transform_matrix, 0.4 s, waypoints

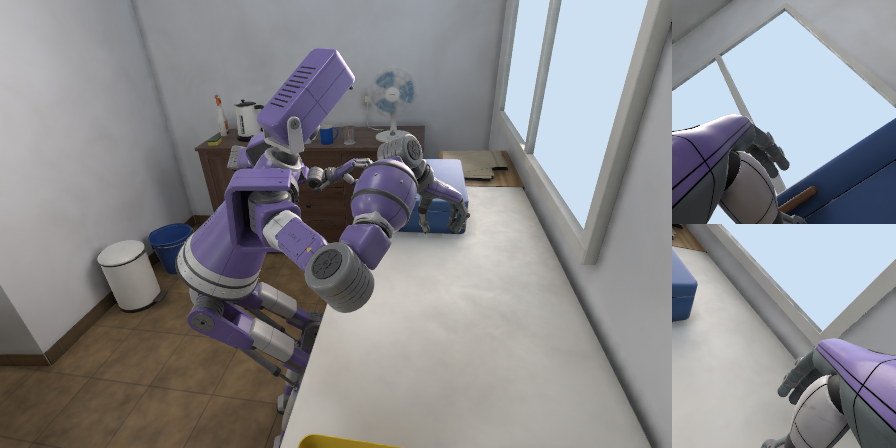R 471 -220 222, 0 0 -100, 99 17 0, 47, tips 15 16 124, 21 78 125, 4 78 125, -12 77 122. L 373 340 116, 87 -27 -42, -40 13 -91, 51, tips 15 -15 124, 21 -81 125, 4 -81 125, -13 -82 122. Base. Camera 228 -999 690, 0 87 -49, 100 -4 -7
right matrix: -0.172 0.985 0.001 0.471 0.985 0.172 0.001 -0.220 0.001 0.001 -1.000 0.222; gripper: 0.047; thumb: 0.015 0.016 0.124; index: 0.021 0.078 0.125; middle: 0.004 0.078 0.125; ring: -0.012 0.077 0.122
left matrix: -0.297 -0.404 0.865 0.373 -0.955 0.128 -0.268 0.340 -0.003 -0.906 -0.424 0.116; gripper: 0.051; thumb: 0.015 -0.015 0.124; index: 0.021 -0.081 0.125; middle: 0.004 -0.081 0.125; ring: -0.013 -0.082 0.122
base: 0.000 0.000 0.000

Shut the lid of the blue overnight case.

right matrix: -0.175 0.984 0.001 0.471 0.984 0.175 -0.001 -0.220 -0.001 0.001 -1.000 0.223
left matrix: -0.288 -0.526 0.800 0.344 -0.958 0.154 -0.243 0.361 0.005 -0.836 -0.548 0.136; gripper: 0.080; thumb: 0.015 0.001 0.124; index: 0.021 -0.094 0.125; middle: 0.004 -0.094 0.125; ring: -0.013 -0.095 0.122
